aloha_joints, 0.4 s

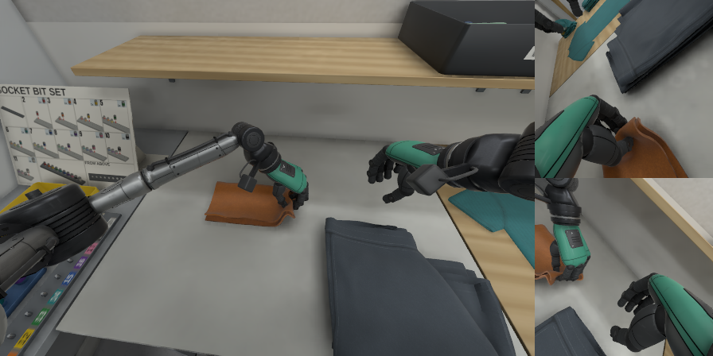R joints 80 76 -72 138 55 -59 48, 448 -163 985, 15 6 -99, 92 36 16, 30, tips 15 24 125, 21 69 125, 4 69 126, -13 70 121, -28 72 109. L joints 64 31 -65 91 81 -69 -40, 490 16 847, 5 7 -100, -1 100 7, 4, tips 16 -41 122, 20 -60 125, 4 -60 125, -12 -56 122, -27 -57 109. Torso joints 243. Base. Head 8 38. Camera 140 12 1297, 70 11 -71, 14 -99 -2
[1.116, 0.546, -1.130, 1.596, 1.409, -1.199, -0.705, 0.04, 0.016, -0.041, 0.122, 0.020, -0.060, 0.125, 0.004, -0.060, 0.125, -0.012, -0.056, 0.122, -0.027, -0.057, 0.109, 1.395, 1.325, -1.259, 2.401, 0.969, -1.038, 0.836, 0.31, 0.015, 0.024, 0.125, 0.021, 0.069, 0.125, 0.004, 0.069, 0.126, -0.013, 0.070, 0.121, -0.028, 0.072, 0.109, 0.243, 0.000, 0.000, 0.000, 0.139, 0.665]

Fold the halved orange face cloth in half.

[1.104, 0.603, -1.074, 1.639, 1.478, -1.200, -0.737, 0.00, 0.017, -0.060, 0.114, 0.020, -0.046, 0.120, 0.004, -0.055, 0.122, -0.012, -0.056, 0.122, -0.027, -0.057, 0.109, 1.395, 1.324, -1.259, 2.401, 0.968, -1.038, 0.836, 0.31, 0.015, 0.025, 0.125, 0.021, 0.069, 0.125, 0.004, 0.069, 0.125, -0.013, 0.070, 0.121, -0.028, 0.072, 0.109, 0.243, 0.000, 0.000, 0.000, 0.139, 0.662]
